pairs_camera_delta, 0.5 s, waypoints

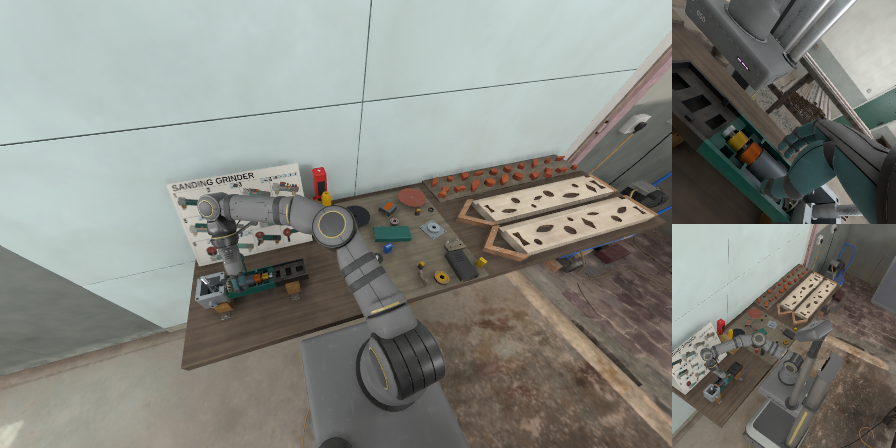R -260 153 634, -2 65 76, 26 73 -63, 42, tips 13 12 105, 18 68 106, 4 66 106. Base. Camera 676, 0 -65 -76

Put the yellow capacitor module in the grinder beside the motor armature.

position x=+0 y=-9 z=-11 grip=-3 thumb thumb_x=+0 thumb_y=+2 thumb_z=-1 index index_x=+0 index_y=-3 index_z=+0 middle middle_x=+0 middle_y=-1 middle_z=+0 | base forward=+0 left=+0 turn_left=+0.0
